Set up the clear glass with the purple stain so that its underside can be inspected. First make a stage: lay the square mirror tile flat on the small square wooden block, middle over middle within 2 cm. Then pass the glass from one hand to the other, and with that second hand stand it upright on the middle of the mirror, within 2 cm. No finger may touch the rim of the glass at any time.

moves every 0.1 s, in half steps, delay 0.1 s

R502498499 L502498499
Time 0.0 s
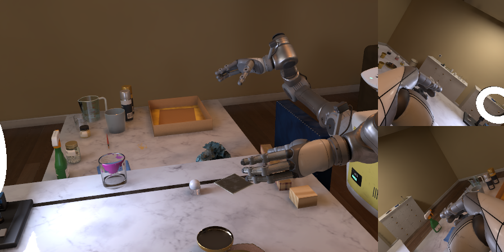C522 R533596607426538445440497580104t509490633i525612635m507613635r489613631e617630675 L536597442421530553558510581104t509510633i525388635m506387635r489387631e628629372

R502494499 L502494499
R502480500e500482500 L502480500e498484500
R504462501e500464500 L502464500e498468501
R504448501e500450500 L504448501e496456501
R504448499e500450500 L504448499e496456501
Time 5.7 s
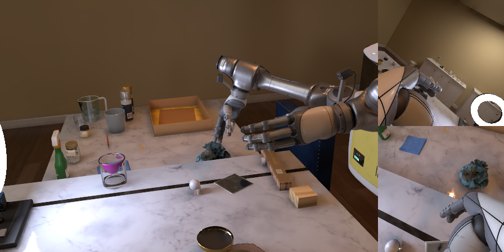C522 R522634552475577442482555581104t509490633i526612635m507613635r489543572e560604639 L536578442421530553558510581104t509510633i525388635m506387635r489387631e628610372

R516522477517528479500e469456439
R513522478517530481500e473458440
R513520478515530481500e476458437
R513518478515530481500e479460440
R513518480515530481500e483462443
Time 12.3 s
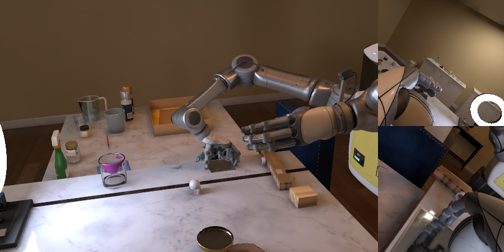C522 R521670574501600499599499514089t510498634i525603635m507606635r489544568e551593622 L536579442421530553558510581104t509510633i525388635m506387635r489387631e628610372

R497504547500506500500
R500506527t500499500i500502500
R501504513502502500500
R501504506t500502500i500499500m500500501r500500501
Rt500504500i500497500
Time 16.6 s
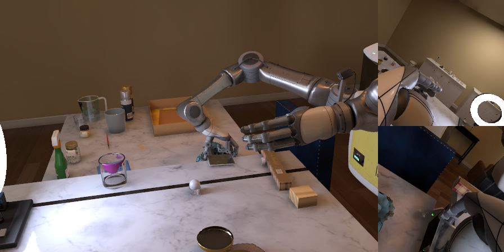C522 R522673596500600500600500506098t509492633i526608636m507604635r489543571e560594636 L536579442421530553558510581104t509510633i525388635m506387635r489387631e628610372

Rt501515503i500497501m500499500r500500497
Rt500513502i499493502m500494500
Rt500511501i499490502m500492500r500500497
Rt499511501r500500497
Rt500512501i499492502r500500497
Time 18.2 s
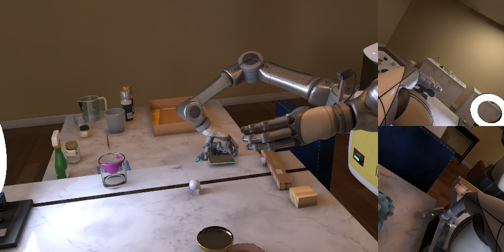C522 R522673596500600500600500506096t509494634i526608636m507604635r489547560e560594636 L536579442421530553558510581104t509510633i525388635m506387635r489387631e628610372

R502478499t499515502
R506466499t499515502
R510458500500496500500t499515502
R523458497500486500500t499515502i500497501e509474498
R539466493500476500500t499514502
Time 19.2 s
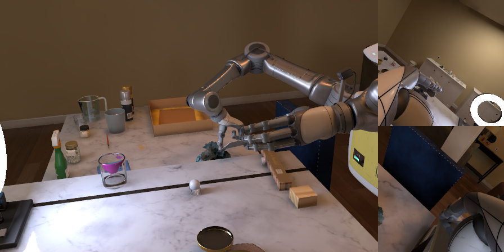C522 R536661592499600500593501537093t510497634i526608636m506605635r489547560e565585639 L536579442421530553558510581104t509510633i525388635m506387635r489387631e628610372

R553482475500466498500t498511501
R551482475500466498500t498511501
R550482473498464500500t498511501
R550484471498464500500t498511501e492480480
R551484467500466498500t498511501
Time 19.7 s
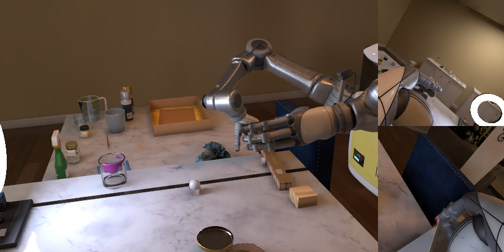C522 R549656585499600499576501565093t510497634i526608636m506605635r489547560e566581638 L536579442421530553558510581104t509510633i525388635m506387635r489387631e628610372

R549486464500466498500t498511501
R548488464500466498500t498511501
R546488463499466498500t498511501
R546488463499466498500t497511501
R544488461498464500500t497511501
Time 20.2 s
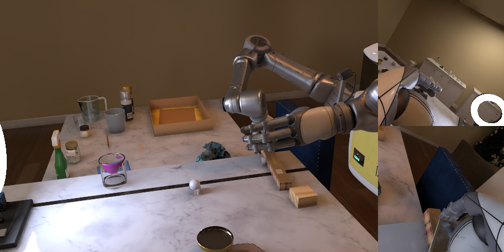C522 R561653576500600499552501585093t510497634i526608636m506605635r489547560e563576630 L536579442421530553558510581104t509510633i525388635m506387635r489387631e628610372

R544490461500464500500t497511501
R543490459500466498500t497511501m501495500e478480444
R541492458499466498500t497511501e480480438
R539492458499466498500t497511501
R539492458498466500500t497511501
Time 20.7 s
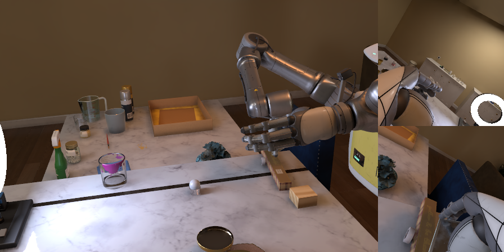C522 R572651565500600499523500597093t510497634i526608636m507604635r489547560e558571617 L536579442421530553558509581104t509510633i525388635m506387635r489387631e628610372

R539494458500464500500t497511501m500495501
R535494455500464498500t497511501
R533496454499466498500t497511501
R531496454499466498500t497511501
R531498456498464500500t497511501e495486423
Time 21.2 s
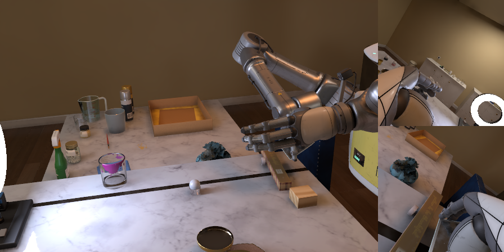C522 R581650553501600500491500600093t510497634i526608636m507605636r489547560e553568597 L536579442421530553558510581104t509510633i525388635m506387635r489387631e628610372

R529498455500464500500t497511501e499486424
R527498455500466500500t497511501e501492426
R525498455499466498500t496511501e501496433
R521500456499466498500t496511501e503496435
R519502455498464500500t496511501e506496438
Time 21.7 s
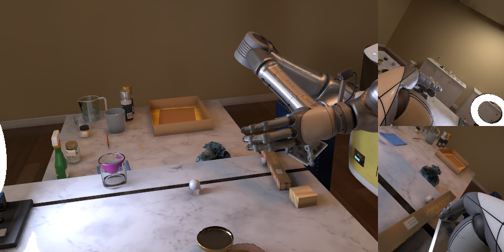C522 R588650540502600500460500592093t510497634i526608636m507605636r489547560e552565577 L536579442421530553558509581104t509510633i525388635m506387635r489387631e628610372

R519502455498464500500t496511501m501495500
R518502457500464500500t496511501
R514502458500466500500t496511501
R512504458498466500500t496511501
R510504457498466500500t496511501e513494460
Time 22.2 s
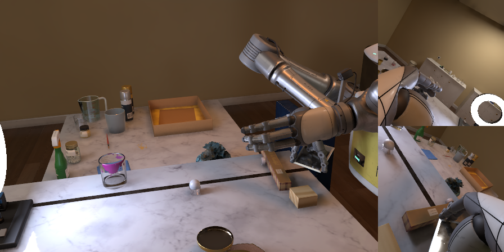C522 R591651528502600501433500574093t510497634i526608636m507604636r489547560e555564560 L536579442421530553558510581104t509510633i525388635m506387635r489387631e628610372

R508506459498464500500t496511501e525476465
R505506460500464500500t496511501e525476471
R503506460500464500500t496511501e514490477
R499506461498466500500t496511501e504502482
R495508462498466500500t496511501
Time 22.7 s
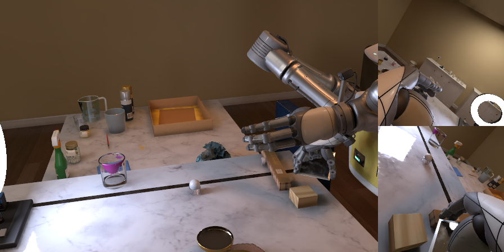C522 R592653517502600502413500549093t510497634i526608636m507604636r489547560e560561551 L537579442421530553558510581104t509510633i525388635m506387635r489387631e628610372

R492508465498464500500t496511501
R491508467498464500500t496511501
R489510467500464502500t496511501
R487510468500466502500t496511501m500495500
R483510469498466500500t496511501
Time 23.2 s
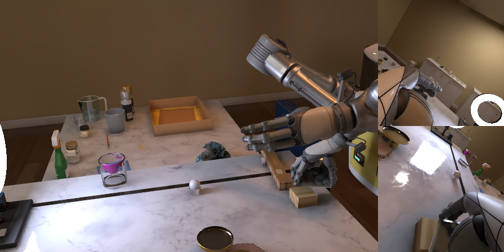C522 R590656507501600503402500519093t510497634i526608636m507604636r489547560e559563548 L536579442421530553558510581104t509510633i525388635m506387635r489387631e628610372

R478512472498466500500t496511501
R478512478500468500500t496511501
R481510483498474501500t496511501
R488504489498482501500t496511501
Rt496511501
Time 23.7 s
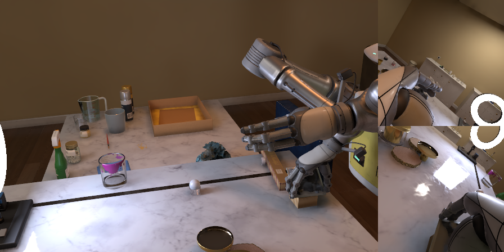C522 R584659500501600503400501492093t510497634i526608636m507604636r489547560e556566551 L536579442421530553558510581104t509510633i525388635m506387635r489387631e628610372

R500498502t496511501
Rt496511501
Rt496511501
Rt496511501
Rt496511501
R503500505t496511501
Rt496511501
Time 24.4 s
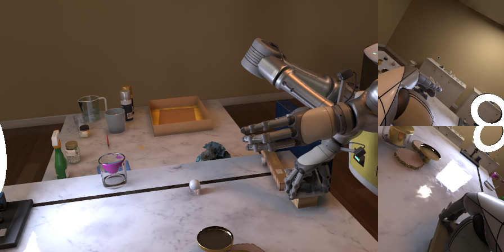C522 R584659500500600502400501490093t510497634i526608636m507604636r489547560e556566552 L536579442421530553558510581104t509510633i525388635m506387635r489387631e628610372

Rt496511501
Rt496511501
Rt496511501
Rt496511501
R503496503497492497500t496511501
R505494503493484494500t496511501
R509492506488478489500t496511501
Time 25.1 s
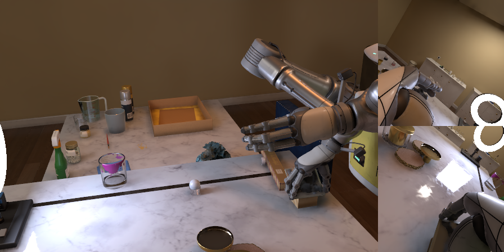C522 R584659500501600502401501488093t510497634i526608636m507604636r489547560e555566553 L536579442421530553558509581104t509510633i525388635m506387635r489387631e628610372

R508492508486474489500t496511501
R508494510484472488500t496511501i499494502
R508494508485470486500t496511501
R508494508485470486500t496511501
R508494508487472487500t496511501
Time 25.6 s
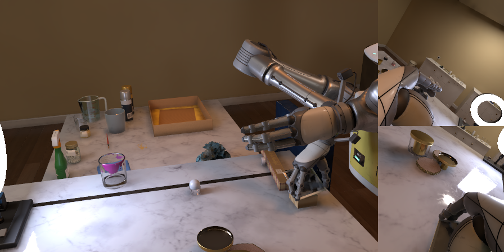C522 R586657501512599492407509465093t510497634i526608636m507604636r489547560e550570570 L536579442421530553558510581104t509510633i525388635m506387635r489387631e628610372

R508496510485472486500t496511501e488530586
R508496510484470488500t496511501
R508498510484470488500t496511501
R508498510485470486500t496511501
R506500512485470484500t496511501
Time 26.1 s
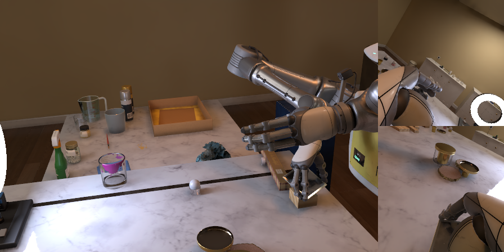C522 R589657502526595485421512440093t510496634i526607637m507604636r489547560e547578591 L536579442421530553558510581104t509510633i525388635m506387635r489387631e628610372

R504500511485472484500t496511501
R504502511485472486500t496511501
R506502512485470486500t496511501
R506504512485470486500t496511501
R504504511485472486500t495511501
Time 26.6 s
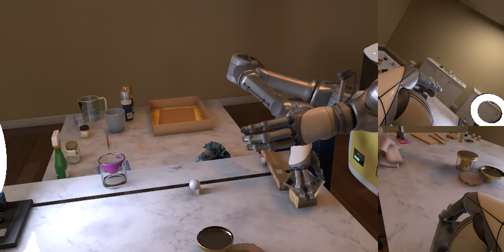C522 R590657504542589482441512420093t510496634i526607637m507604636r489547560e547589610 L536579442421530553558510581104t509510633i525388635m506387635r489387631e628610372

R501506513485472486500t495511501
R501506513485472486500t495511501
R500506510487476487500t495511501
R501504506490482489500t495512501
R503502505493490494500t495512501
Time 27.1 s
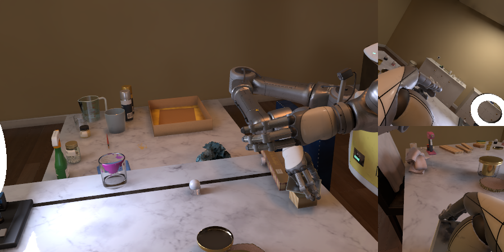C522 R591658507555582484464506407093t510496634i526607637m507604636r489547560e549606622 L536579442421530553558510581104t509510633i525388635m506387635r489387631e629610372

Rt495512501
Rt495512501
Rt495512501
Rt495511501
Rt495511501
R502500500499500498500t495512501
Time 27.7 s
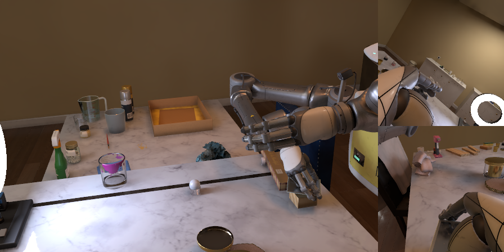C522 R591658508558580484468504405093t510496634i526607637m507604636r489547560e549611623 L536579442421530553558510581104t509510633i525388635m506387635r489387631e628610372

R502504500497500497500t495512501i500495501
R501508502495500495500t495512501
R501510502495500495500t495512501i499496501
R501510502495500497500t495512501
R502510500t495512501e501512502
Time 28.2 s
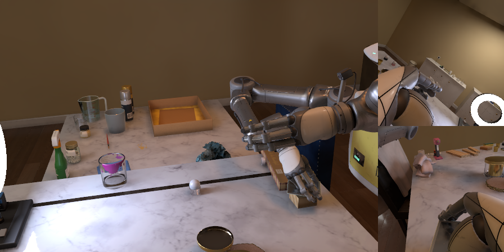C522 R591660507561577481468502405093t510496634i526606637m507604636r489547560e549615625 L536579442421530553558510581104t509510633i525388635m506387635r489387631e628610372

R502510500t495512501
R502510500500500500500t495512501
R501508502t495512501
Rt495512501
Rt495512501
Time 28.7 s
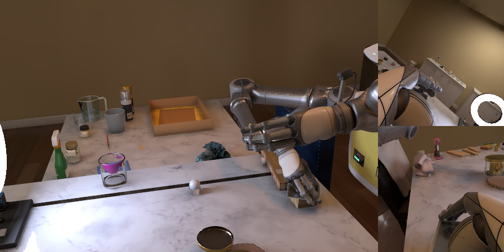C522 R591663507562576481468502405093t510496634i526607637m507604636r489547560e550617625 L536579442421530553558510581104t509510633i525388635m506387635r489387631e628610372

Rt495512501
Rt495512501
Rt495512501
Rt495512501
R502500500t498506500i500498500m500498500
Rt500499500i500501500m500499500
Ri500501500m500501500
Ri500501500
Rt500501501m500502500
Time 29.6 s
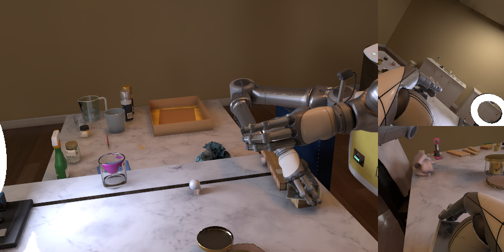C522 R591663507562576481468502405096t509493633i526607636m507605636r489547560e550618625 L536579442421530553558510581104t509510633i525388635m506387635r489387631e628610372

Rt500500501m500502500
Rt500497500m500504500
hold
Rm500502500
hold
R503494503
R508486502
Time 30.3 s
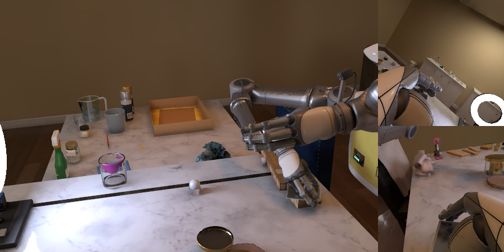C522 R591663507561577481468502405101t509491633i526607637m507609636r489547560e550617625 L536579442421530553558510581104t509510633i525388635m506387635r489387631e628610372

R508480500m500501500r500499501
R509476498t500499500i500502500m500503500r500498504
R508470500i500503499r500498505
R508462502i499504499r500499506
R506456501i499504499r500499506
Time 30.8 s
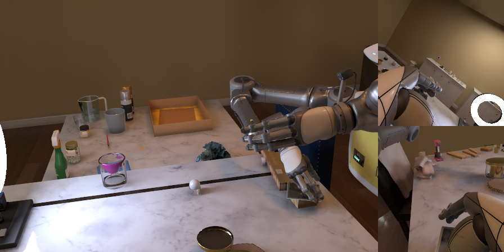C522 R592658507561577481468502405103t509490633i526608636m507611636r489545564e549614625 L536579442421530553558510581104t509510633i525388635m506387635r489387631e628610372

R504456501r500499505e502474500
R504466501e501478502
Rr500500502
R502496500
hold
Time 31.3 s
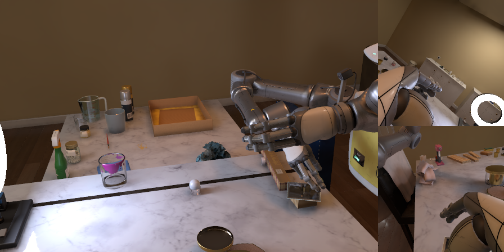C522 R593649507561577481468502405104t509490633i525612635m507612636r489544570e550608625 L536579442421530553558510581104t509510633i525388635m506387635r489387631e628610372

hold
hold
Rr500499505
Rr499501526
Rr498529554
Rr499559553
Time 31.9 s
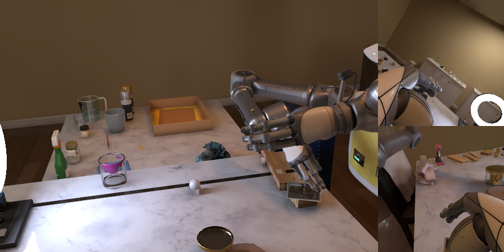C522 R593649507561577481468502405104t509490633i525612635m507612636r489542580e550608625 L536579442421530553558510581104t509510633i525388635m506387635r489387631e628610372

Rr501559531
Rr501541507
Rr501519499
Rr500510499
R494496501498504500500 L496498507
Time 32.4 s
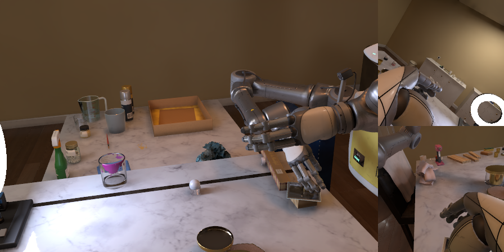C522 R593649507561576481468502405104t509490633i525612635m507612636r489609632e550608625 L536579442421530553558510581104t509510633i525388635m506387635r489387631e628610372

R476492498496514499500 L488500518501502502500
R451488499494524501500 L474502533503504505500
R430486502491532502500 L460504546503506507500
R419488506489536502500 L450506554503506507500
R411488510490538500500e528484537 L448510556503506507500
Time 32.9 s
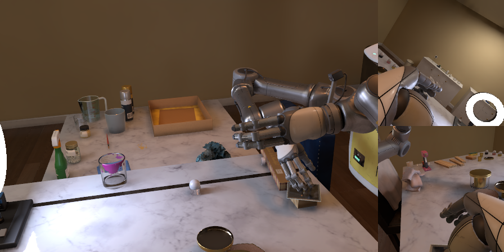C522 R583647505557576469454498411104t509490633i525612635m507612636r489613632e553607630 L531579447421527556560510580104t509510633i525388635m506387635r489387631e620612375

R406490515490538500500e529484535 L448512556504508507500
R403490518487538501500e529492535 L448514556504510507500
R400494524487538501500e528496537 L448516554503510507500
R397496529487538501500e526500531 L446520553503508507500
R396498533487536501500e523500526 L447522551503510507500
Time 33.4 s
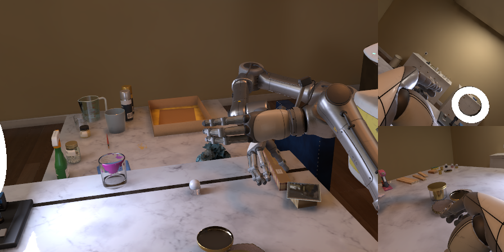C522 R557645508543571444428490432104t509490633i525612635m507612636r489613632e560604640 L516583462425521562565511575104t509510633i525388635m506387635r489387631e603619383

R397500535487536501500 L447524551503512507500
R397502537488536499500 L448528547503512507500
R398502540486534499500 L448530547503512507500
R399502544486532499500 L448534545501514506500
R399504546488532499500e506496508 L448536545501514506500
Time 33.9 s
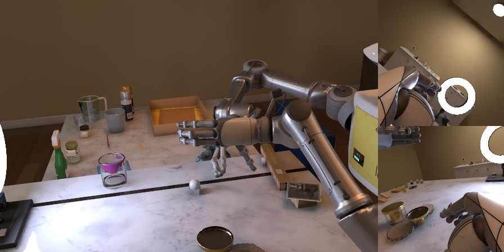C522 R529645517523563426410485459104t509490633i525612635m507612636r489613632e566604646 L502589475430516570572514568104t509510633i525388635m506387635r489387631e592628392

R398506548488532497500e500492498 L451538542501516506500
R400504549488532497500e499502498 L452542540501518504500
R402504549488532497500e498522501 L452546536501520504500
R402504551488532497500 L453548534499520504500
R403508555486532497500 L456552529499524504500
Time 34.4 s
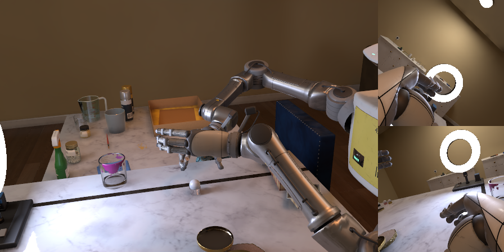C522 R502646528503553416402484487104t509490633i525612635m507612636r489613632e567605647 L488600487442514580581517556104t509510633i525388635m506387635r489387631e586636400

R404508558486532497500 L462556524498526501500
R405508556487532495500 L470556515498528501500
R407508556487532495500 L479554510498528500500
R418508553489530495500 L486544505498526500500
R435506542491524496500 L492530492498518500500
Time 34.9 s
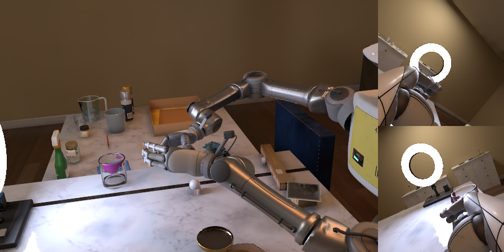C522 R475648543481543412402489515104t509490633i525612635m507612636r489613632e566617648 L479615495462516591592519535104t509510633i525388635m506387635r489387631e584630401

R449504535491520496500 L493518476500510500500
R453502532491520496500 L500516475498510500500
R443504540491524496500 L505524479497516497500
R428508553487530493500 L507532477495522497500
R422510562486534491500 L512536474495526495500
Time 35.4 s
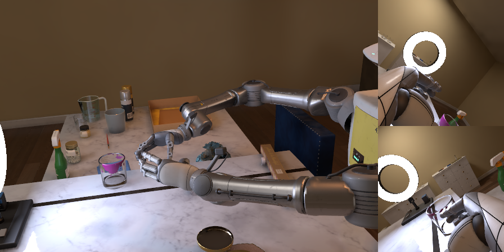C522 R459649554466537414406495535104t509490633i525612635m507612636r489613632e565625645 L478622492476516596596519521104t509510633i525388635m506387635r489387631e582597404

R424510560484536488500 L517532471495526495500
R441508552488532489500 L519524474495520495500
R460504540490526491500 L517516479497516497500
R478500522495516497500 L511508486
R492498508 L508502494498504500500
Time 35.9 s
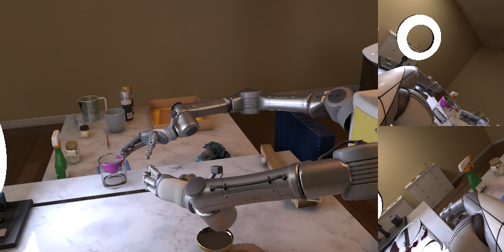C522 R441652569447531421419509558104t509490633i525612635m507612636r489613632e561633641 L482630486495520598599516501104t509510633i525388635m506387635r489387631e581589409

R500498498500502500500
hold
hold
R502496499
hold
L505498497
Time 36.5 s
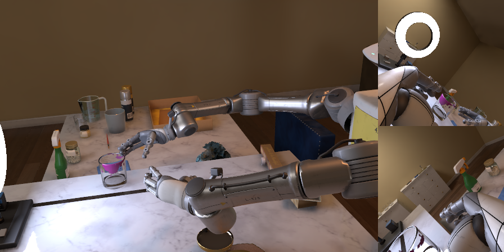C522 R439652570445531423421510560104t509490633i525612635m507612636r489613632e561634640 L483631485497521598599516499104t509510633i525388635m506387635r489387631e581589409

hold
hold
hold
R493504484
R481512469
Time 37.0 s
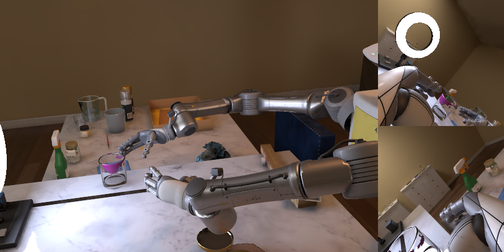C522 R439652570445531423421510560104t509490633i525612635m507612636r489613632e561633640 L483630485497521598599516499104t509510633i525388635m506387635r489387631e581589409

R470520454 L502498499
R463524446
R465520449
R470510454
R478502464
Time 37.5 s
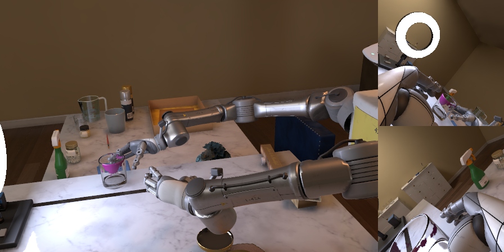C522 R430658558445531422421510560104t509490633i525612635m507612636r489613632e553637628 L483631485497521598599516499104t509510633i525388635m506387635r489387631e581589409

R481496469500502502500
R484498472
R487498474 L502498500
R493498486
hold
